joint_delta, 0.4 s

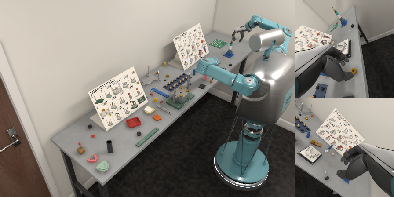R joints 130 81 -91 124 86 -85 43, 432 -350 297, 0 0 -100, 100 0 0, 29, tips 15 25 124, 23 69 125, 7 69 125. L joints 108 13 -115 101 70 -34 42, 457 -70 69, -1 0 -100, -49 87 0, 34, tips 16 -22 125, 24 -72 126, 7 -72 125. Torso joints 288. Base. Camera -367 1674 1388, 51 -57 -64, -75 -66 0

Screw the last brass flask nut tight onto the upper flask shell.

R500500500500500500500499t500501500i500500500m500500500 L489501497496482504506501t500500500i500500500m500500500 B500500500
